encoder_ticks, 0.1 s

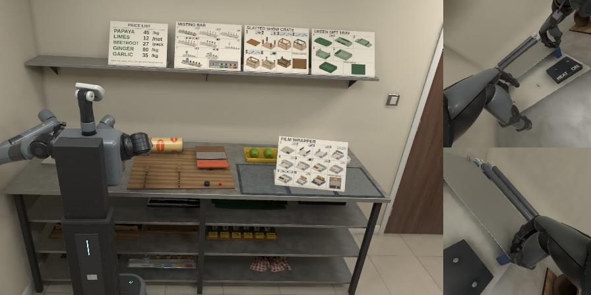R joints 59 11 -51 69 28 -70 45, 684 85 96, 0 0 -100, 96 28 0, 19, tips 14 28 123, 25 62 124, 6 65 124, -13 41 58. L joints 2 71 0 138 53 -80 46, 490 301 196, -1 0 -100, -100 0 1, 53, tips 17 1 124, 28 -93 125, 6 -44 75, -13 -40 67. Torso joints 677. Base. Camera -1492 -459 1131, 90 -9 -43, -8 -100 6
2723,2168,1465,2837,2362,1255,2560,19,14,28,123,25,62,124,6,65,124,-13,41,58,2076,2860,2052,3617,2649,1133,2572,53,17,1,124,28,-93,125,6,-44,75,-13,-40,67,677,0,0,2048

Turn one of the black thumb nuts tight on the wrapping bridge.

2732,2133,1460,2803,2289,1193,2692,4,19,57,113,24,50,120,6,51,118,-13,41,57,2078,2860,2049,3617,2648,1132,2573,52,17,1,124,28,-93,125,6,-45,75,-13,-40,67,677,0,0,2048
